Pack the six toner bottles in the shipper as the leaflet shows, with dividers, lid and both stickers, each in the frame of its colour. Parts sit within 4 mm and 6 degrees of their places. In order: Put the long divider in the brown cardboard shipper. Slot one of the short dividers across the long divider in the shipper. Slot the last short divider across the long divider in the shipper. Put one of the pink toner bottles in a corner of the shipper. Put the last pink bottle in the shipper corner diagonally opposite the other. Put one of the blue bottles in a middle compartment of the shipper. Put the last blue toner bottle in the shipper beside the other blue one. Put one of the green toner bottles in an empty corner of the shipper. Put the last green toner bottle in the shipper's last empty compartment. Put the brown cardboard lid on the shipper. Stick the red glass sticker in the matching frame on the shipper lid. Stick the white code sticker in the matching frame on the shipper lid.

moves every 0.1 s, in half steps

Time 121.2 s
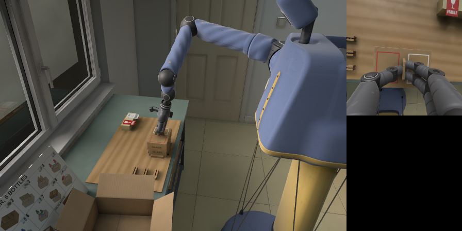C532 R483736582482598510516492598002t500486676i515510677m485510678e526603665

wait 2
Rt500504499i500497499m500497499
Rt500499500i500499500m500499500
Rt500498500i500502500m500502500
Rt500497500i500503500m500503500
Rt500497500i500504500m500504500
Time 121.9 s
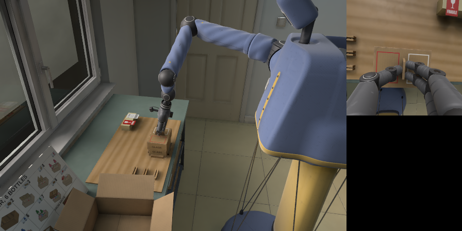C532 R483736582482598510516493598007t500483676i515513678m485512678e527603665

Rt500494500i500507500m500509500
R502498498t500496500i500507500
hold
Rt500499500
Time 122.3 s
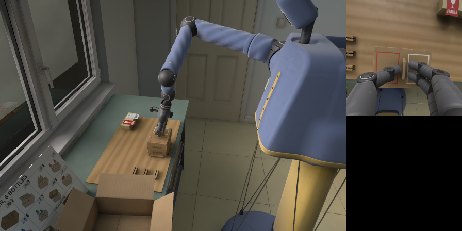C532 R483736582482598510516493598018t500479676i515520678m485520678e527603665

hold
R502482498
R502454498
R496440509497508503500e524464526
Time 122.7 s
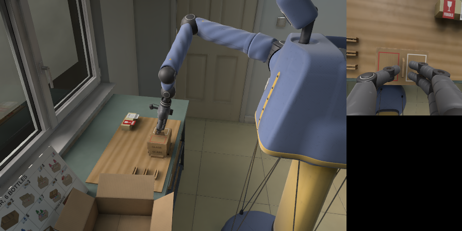C532 R482730582482598510517493598019t500478676i515520678m485520678e527600665

R484444530488524511500
R472462551481538516500
R467484565476546522500
R463498567473548524500
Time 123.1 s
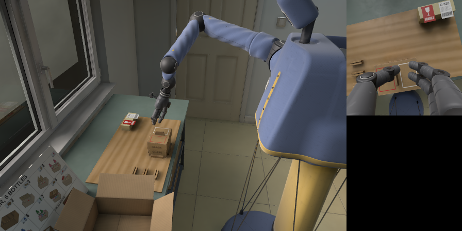C532 R477724592473596504541508591019t500478676i515520678m485520678e540599680

R463502565473550526500
R463502565473550526500e579542573
R465502565473550526500
R465502565473550526500
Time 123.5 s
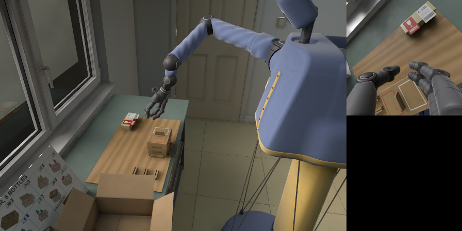C532 R468724607456590499567534566019t500478676i515520678m485520678e557608696

R465504565473550526500
R463504567473552526500
R461502566475552526500e554540533
R461510564475550526500e547542527
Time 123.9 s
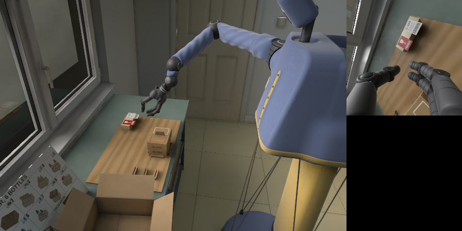C532 R459725622441580502578557528019t500478676i515520678m485520678e570617705

R460520562475548528500e542548522
R461544556477542527500e532560518
R462566541483532526500e515566503
R469588527490520521500e501568494
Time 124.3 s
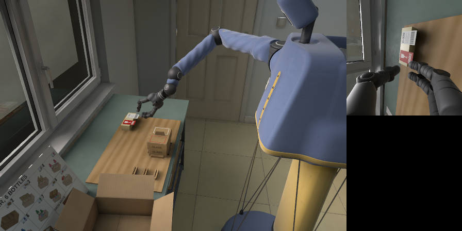C532 R449737636428568511568573491019t500478676i515520678m485520678e575628707

R476592511498510517500
R484578501501502512500
R491560496502498508500
R497536497501498506500
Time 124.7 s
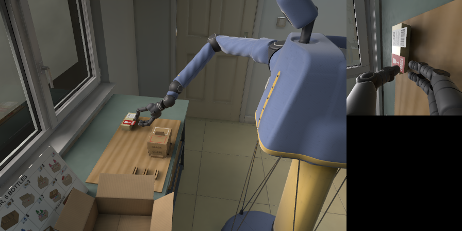C532 R445753637424563513562578490019t500478676i515520678m485520678e573639705

R499514496
hold
hold
hold
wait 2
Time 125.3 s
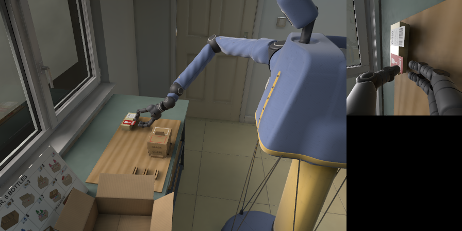C532 R445754637423562512561578490019t500478676i515520678m485520678e572640704

R487508499
R475516499
R469514500e474508483
R470506502e476504485
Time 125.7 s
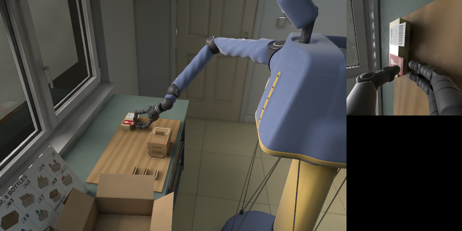C532 R441757637423562512561578490019t500478676i515520678m485520678e569642702

R472498502e483504489
R478492501e488502492
Re493500495
R498494498
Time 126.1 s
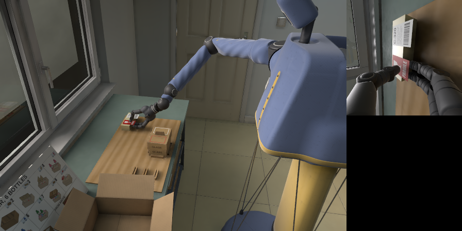C532 R435757638423562512562578490019t500478676i515520678m485520678e566641701

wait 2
Rt500503500i500497500m500496500
Rt500504500i500496500m500495500
hold
Rt500504500i500496500m500495500
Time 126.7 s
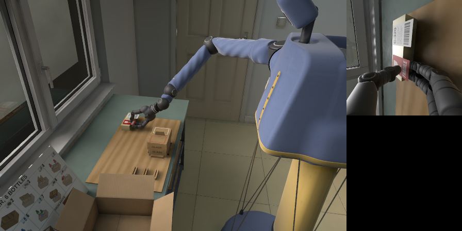C532 R435757638423562512561578490013t500482676i515517678m485516678e566641700

Rt500504500i500496500m500495500
Ri500496500m500495500
Rt500504500i500496500m500495500
Rt500504500i500496500m500495500
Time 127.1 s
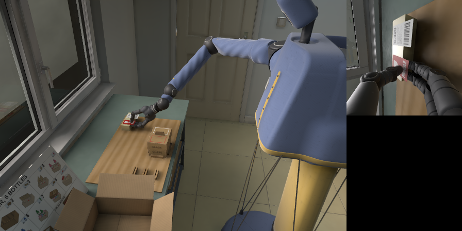C532 R435757638423562512561578490004t500486676i515513678m485511678e566641700

Ri500496500m500495500
Rt500499500i500496500m500497500
Rt500502499i500499499m500498499
Rt500508497i500496498m500495498
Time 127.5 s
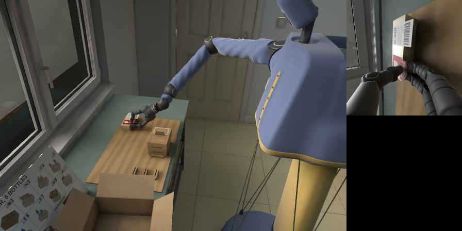C532 R435757638423562512561578490000t500487676i515509678m485507678e566641700

Rt500513495i500493497m500492496
Rt500514494i500491496m500491496
R502494498
R494476499t500513494i500492497
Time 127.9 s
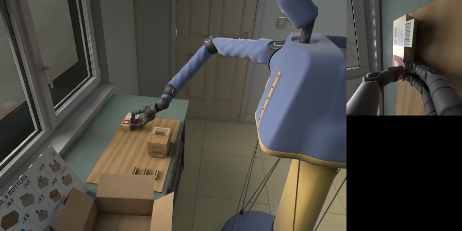C532 R435756638423562512561578490000t500490676i515508677m485504677e566641700

R484458501
R474440504i500491497m500490496
R470432504500500502500t500509496m500482492
R489426498t500505498i500494498m500488495e504466507
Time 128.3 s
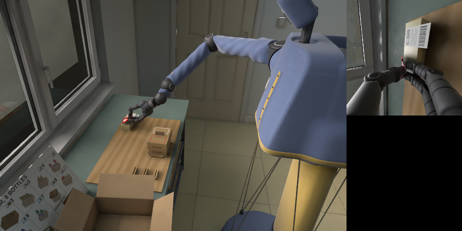C532 R430746639423562512561578490000t500493674i515507677m485506678e566637701

R506414490t500504499i500495498m500491496e511460512
R530416467500500498500t500505498i500494497e510464510
R549432442t500507497i500493497m500490495
R559454424499502496500t500508496i500491496m500489495
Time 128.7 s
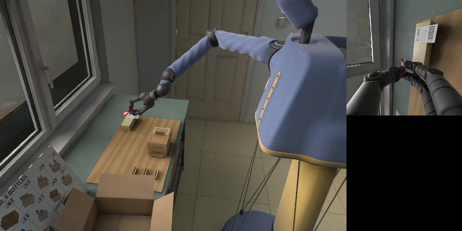C532 R436730632423563512562578490000t500492675i515508677m485506678e568629704

R561472413501502494500t500509496m500489494
R564480408501500494500t500510496i500490496m500488494
R564480408499500494500e462494475
R564480408499500494500e452492469
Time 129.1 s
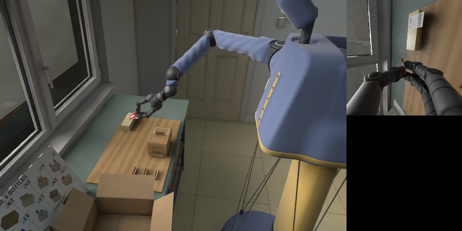C532 R450725614425566511565575489000t500493675i515507677m485505678e562628700

R564480408501500494500e440492460
R566482406501500494500e431496447
R566482406501502494500e416490434
R564480406499502494500e412484423
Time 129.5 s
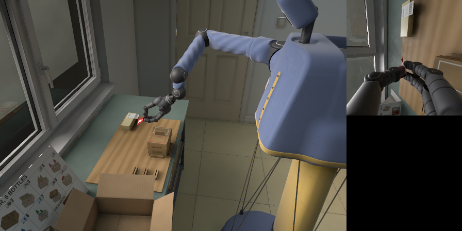C532 R464721595428568511568573489000t500493675i515507677m485505678e548626689

R564482406499502494500e403472412
R559498415501502494500e400452397
R553510423e406450387
R548528436503500495500e423462398
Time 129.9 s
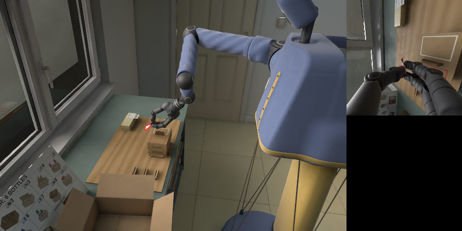C532 R475720579430570510569571489000t500493675i515507677m485505678e528617668

R540538448501500494500e437458409
R524536470500502490500e468462446
R514526487499502486500e498480492
R507514496498500480500e519492529
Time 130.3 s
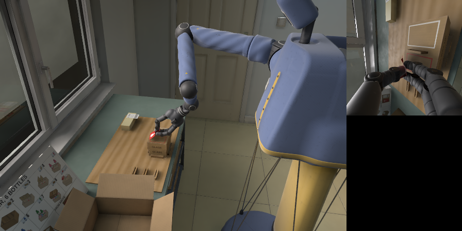C532 R481727571433574511573568488000t500493675i515507677m485505678e519610655

R502504500496500474500t500509496m500487494e528492543
R500498498495500468500
R499496496495500466500
R497494497495500466500
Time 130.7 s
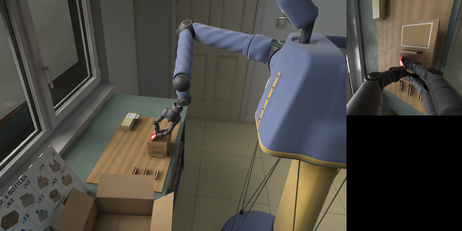C532 R482729571452587508586549487000t500493675i515507677m485505678e523607661

R500496498494500471500
R500496498495500477500
R500498498497500478500t500505498i500493497m500490495
R498496498497500476500t500504498i500494497e503496503
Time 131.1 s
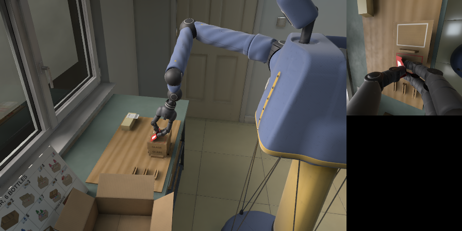C532 R482729570470595505594531485000t500492675i515507677m485505678e525606664

R496498501496500472500
R496496501495500468500
R496498499495500468500
R496496499495500477500t500506498e496494493
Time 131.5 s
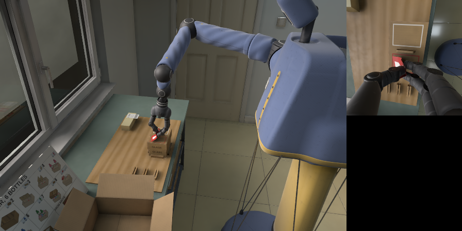C532 R481729571492600502598508484000t500492675i515507677m485505677e525606663

R500498498496500482500t500505498e496482491
R502496498
hold
hold
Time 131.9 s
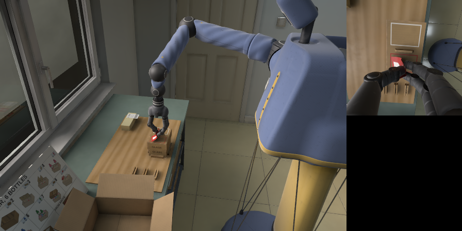C532 R481729571500600500599500484000t500492675i515507677m485505677e524603661

hold
hold
R508500500
R515504501500498500500
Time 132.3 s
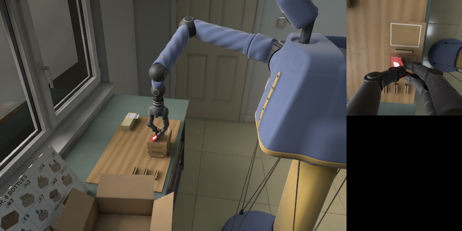C532 R482729571499600500599501484000t500492675i515507677m485505677e524603662

R516506501
R512506499
R507504496
hold
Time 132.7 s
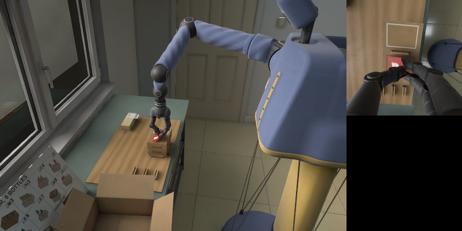C532 R484731571500600500599500485000t500492675i515507677m485505677e525605663

R502498498
hold
hold
hold
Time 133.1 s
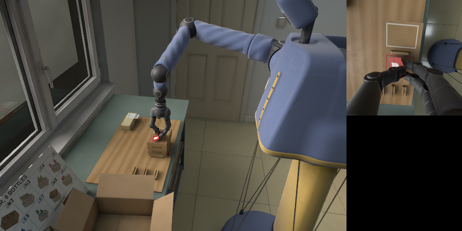C532 R484731571500600500599500485000t500492675i515507677m485505677e525605663

R497498497502508500500
R494500493502516500500
R494500493500518500500
R495500495500518500500
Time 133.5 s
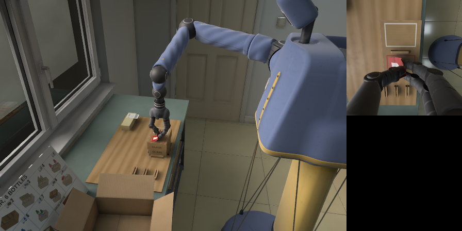C532 R483731571500600500597500476000t500492675i515507677m485505677e524606662

R497502497500512500500
R502506498
R505508497500502500500
R507510496
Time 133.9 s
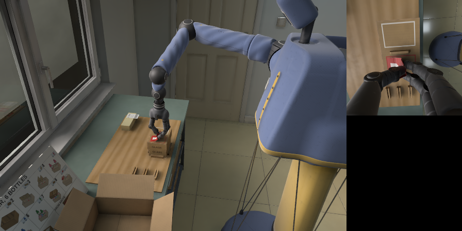C532 R483733571500600500596500471000t500492675i515507677m485505677e524607661

R508510498
R506510499
R504508499500500498500
R502506498499500494500
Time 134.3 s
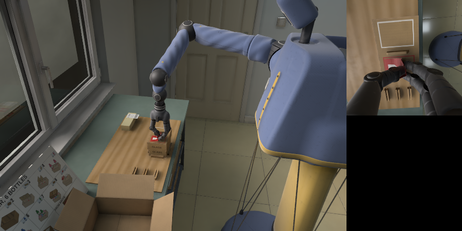C532 R484736570501600500595499470000t500492675i515507677m485505677e524609661

R500504498500500490500
R498502498499500488500e491500486
R498502498497500488500e494494489
R500502498497500488500t500504499m500489494e493490487
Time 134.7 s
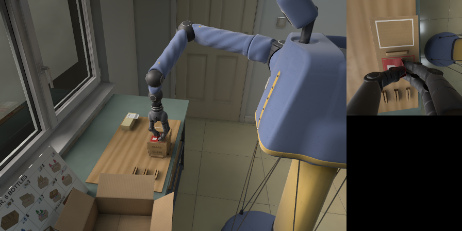C532 R483736570509600499595491470000t500492675i515507677m485505677e522608659

R500502498499500486500i500493497e487488478
R498504498499500484500t500505499i500491496m500487493e484490473
R498506498499500486500t500506498i500490495m500486492
R500508498498500490500t500506498i500489495m500485492
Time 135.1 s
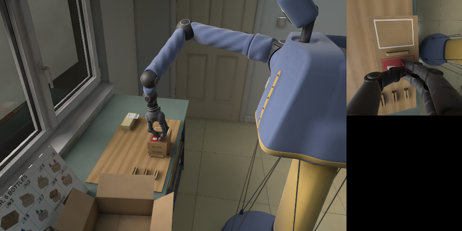C532 R483737571518598498594482470000t500493674i515508678m485506678e520606655

hold
hold
hold
Rt500502499i500505500m500505500
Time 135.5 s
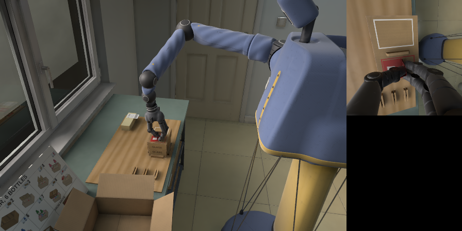C532 R483737571521598497593479470000t500494674i515508678m485506678e520606655

hold
Rt500501499
Ri500505499m500505499
Rt500498501i500505499m500505499
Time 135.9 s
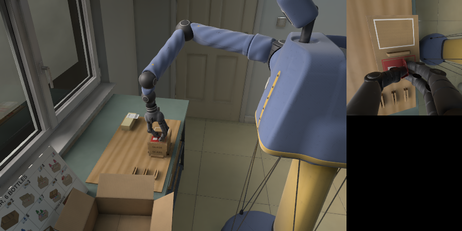C532 R482738571521598497593479470000t500496672i515514678m485510677e519607655

Rt500496502i500505499m500505500
Rt500495503i500505499m500508501
hold
hold
